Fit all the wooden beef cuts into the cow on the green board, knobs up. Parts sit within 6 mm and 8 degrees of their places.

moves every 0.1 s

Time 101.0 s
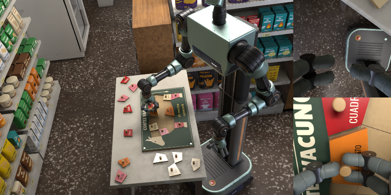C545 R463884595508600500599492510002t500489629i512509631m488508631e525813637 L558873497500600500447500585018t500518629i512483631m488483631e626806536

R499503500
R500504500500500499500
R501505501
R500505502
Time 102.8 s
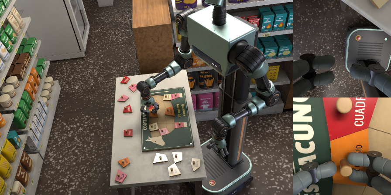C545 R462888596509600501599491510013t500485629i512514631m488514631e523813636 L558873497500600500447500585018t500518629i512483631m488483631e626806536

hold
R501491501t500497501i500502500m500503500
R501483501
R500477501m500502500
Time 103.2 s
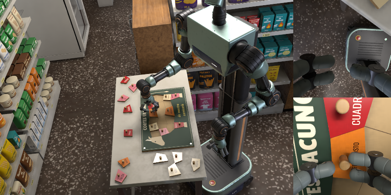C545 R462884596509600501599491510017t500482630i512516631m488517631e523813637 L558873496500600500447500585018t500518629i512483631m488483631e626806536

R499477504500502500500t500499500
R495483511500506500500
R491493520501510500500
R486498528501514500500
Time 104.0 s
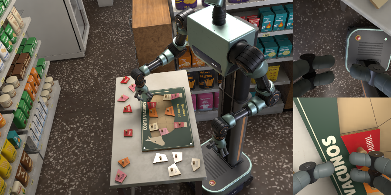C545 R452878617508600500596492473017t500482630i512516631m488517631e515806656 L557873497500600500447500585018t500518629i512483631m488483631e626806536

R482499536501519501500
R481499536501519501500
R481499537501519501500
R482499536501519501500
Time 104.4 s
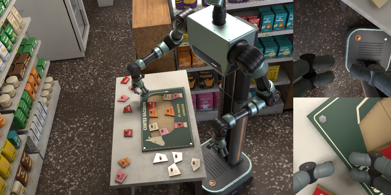C545 R445878632507600499585494447017t500482630i512516631m488517631e508799668 L558873497500600500447500585018t500518629i512483631m488483631e626806536

R482499536501519502500
R481499537501519502500
R482499536501518502500
R482499536501518502500
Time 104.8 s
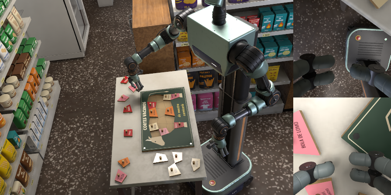C545 R437878648504600499568497426017t500482630i512516631m488517631e503791675 L558873497500600500447500585018t500518629i512483631m488483631e626806536

R482499536501519502500
R482499536501519502500
R483500534501518502500
R486502529501515502500
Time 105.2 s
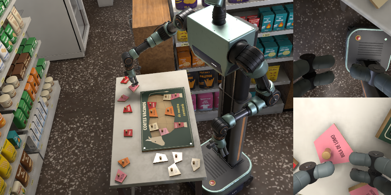C545 R430879663502600499545499411017t500482630i512516631m488517631e499786678 L557873497500600500447500585018t500518629i512483631m488483631e626806536

R489504522501512502500
R494504512500507501500
R499504504
hold
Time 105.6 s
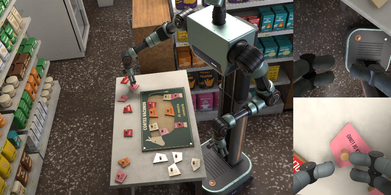C545 R427881668501600499538499407017t500482630i512516631m488517631e497786677 L557873497500600500447500585018t500518629i512483631m488483631e626806536

hold
hold
hold
R501505499501500500500
R501511499t500501500i500499500m500499500
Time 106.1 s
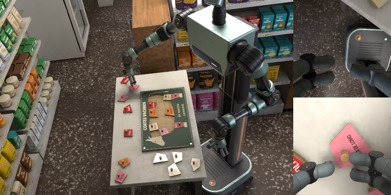C545 R427882668500600500538500407017t500482630i512516631m488517631e497787676 L558873497500600500447500585018t500518629i512483631m488483631e626806536

R502515498t500503499i500498499m500498499
R501516499t500504500i500497500m500496500
R501513500t500502499i500498499m500499499
R501507500t500501500i500498500m500498500
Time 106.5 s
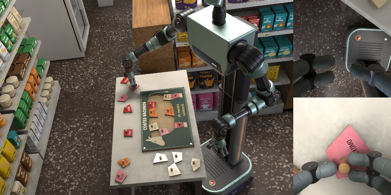C545 R427888668501600500538500407012t500485629i512514631m488514630e496791671 L557873497500600500447500585018t500518629i512483631m488483631e626806536

Ri500499499
Ri500499500
Rt500501500i500499500
Rt500503500i500497500m500497500
Rt500505500i500495500m500495500
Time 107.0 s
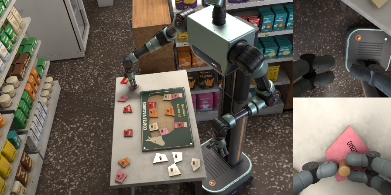C545 R428889668501600500538500407009t500486629i512512630m488513630e496791671 L557873497500600500447500585018t500518629i512483631m488483631e626806536

hold
Rt500504500i500495500m500495500
Rt500499500i500500499m500499500
Rt500500499i500499499m500499499
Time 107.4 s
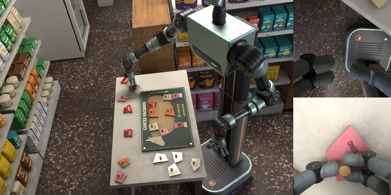C545 R428889668501600500538500407002t500489630i512509631m488509631e496791671 L557873497500600500447500585018t500518629i512483631m488483631e626806536

R500496500i500500499
R500490500t500502499i500498500m500498499
R502482498
R505475496500499501500
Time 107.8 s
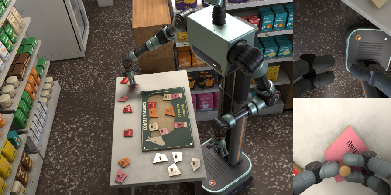C545 R427886667501600500538500407002t500489629i512509631m488509630e497790673 L557873497500600500447500585018t500518629i512483631m488483631e626806536

R512473489500496500500
R521476480500492499500
R529484472499488499500t500502499
R534492466499486499500
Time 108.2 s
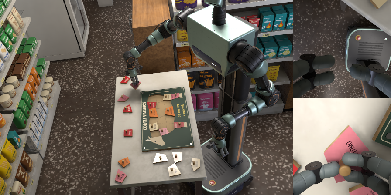C545 R434877660501600500547500412002t500489629i512508631m488509630e502783682 L558873497500600500447500585018t500518629i512483631m488483631e626806536

R537497462499485498500
R537499462499485498500
R537499463499485499500
R537499463499486499500
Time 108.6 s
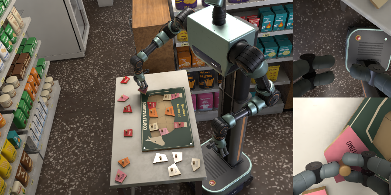C545 R449876644502600500565498424002t500489629i512508631m488509630e510787683 L557873497500600500447500585018t500518629i512483631m488483631e626806536

R537499462499485498500
R536499463498485498500
R536499463498485498500
R537499463499486499500
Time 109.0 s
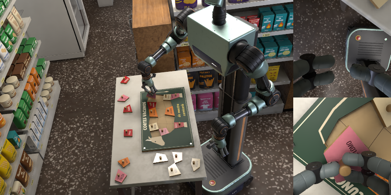C545 R464876627505600498580495440002t500489629i512508631m488509631e521796676 L558873497500600500447500585018t500518629i512483631m488483631e626806536

R533500466499487499500
R529501471499488499500
R519505480499492499500
R510512490499496499500
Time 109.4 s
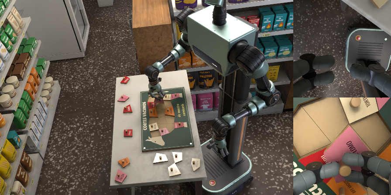C545 R475877615506600498589494454002t500489629i512508631m488509631e533804664 L558873496500600500447500585018t500518629i512483631m488483631e626806536

R504516496
R501515499
R500510500
hold
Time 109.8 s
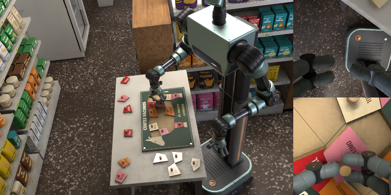C545 R476883614507600497589493455002t500489629i512508631m488509631e534806660 L558873497500600500447500585018t500518629i512483631m488483631e626806536

R501500500
hold
hold
R500502500501499498500
R499504500502498497500
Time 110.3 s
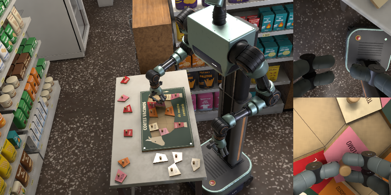C545 R476884614508600498589492456002t500489629i512508631m488509631e534806660 L558873497500600500447500585018t500518629i512483631m488483631e626806536

R499504500502499497500
R500504500
R501505500500500500500
R500505500
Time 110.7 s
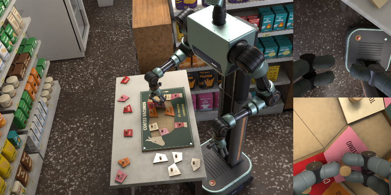C545 R476886614510599499590490457002t500489629i512508631m488509631e533807657 L558873497500600500447500585018t500518629i512483631m488483631e626806536

R499504500
R499503500
R500503500
hold
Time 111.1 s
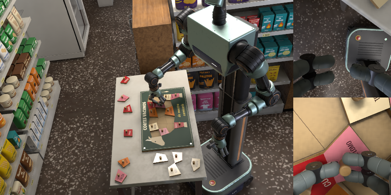C545 R475888614510599499590491457002t500489629i512508631m488509631e533808657 L558873497500600500447500585018t500518629i512483631m488483631e626806536

Rt500500499i500501500m500500499
Rt500497500i500504500m500504500
Rt500495501i500506500m500506500
R500500500i500506500
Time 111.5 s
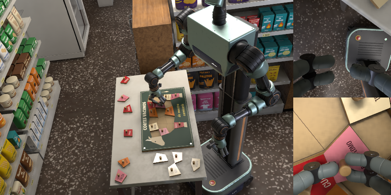C545 R475888614510599499590491457009t500486629i512512631m488513630e533808657 L558873497500600500447500585018t500518629i512483631m488483631e626806536

hold
Ri500502500
hold
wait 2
R501492500t500498500i500502500m500502500
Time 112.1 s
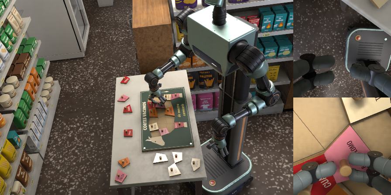C545 R475888614510599499590491457013t500484630i512515631m488515631e533808656 L558873497500600500447500585018t500518629i512483631m488483631e626806536

R501484501
R499477501
R496476502500501500500t500499500
R487484505500503500500
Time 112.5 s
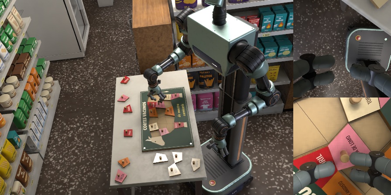C545 R474879614510600499589491456017t500482630i512517631m488517631e531806660 L558873497500600500447500585018t500518629i512483631m488483631e626806536

R475493509501505501500
R462498513501507502500
R453499516501508502500
R449499517500509502500
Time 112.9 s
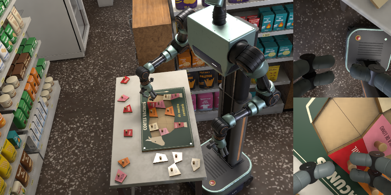C545 R458878621508600500584493447017t500482630i512517631m488517631e520804664 L558873497500600500447500585018t500518629i512483631m488483631e626806536

R449499517500509502500
R450499517501509502500
R451499517501509503500
R452499517501509503500
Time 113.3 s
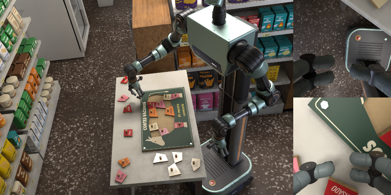C545 R436879629505600500577496436017t500482630i512517631m488517631e505801662 L557873497500600500447500585018t500518629i512483631m488483631e626806536

R451499517501509503500
R451499516501509503500
R453499516500509503500
R460501514500508503500
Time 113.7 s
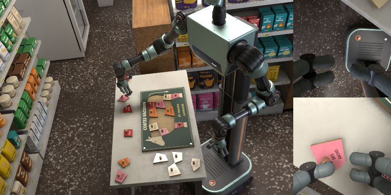C545 R416879637502600499567498426017t500482630i512517631m488517631e491798655 L557873497500600500447500585018t500518629i512483631m488483631e626806536

R471504510501506502500
R484505505
R494503503
R500501501500500501500
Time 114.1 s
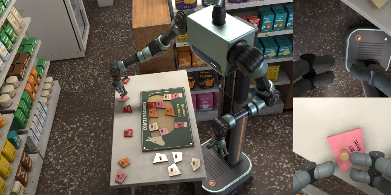C545 R409881639501600500565500424017t500482630i512517631m488517631e483795649 L557873497500600500447500585018t500518629i512483631m488483631e626806536

hold
hold
hold
R501506499
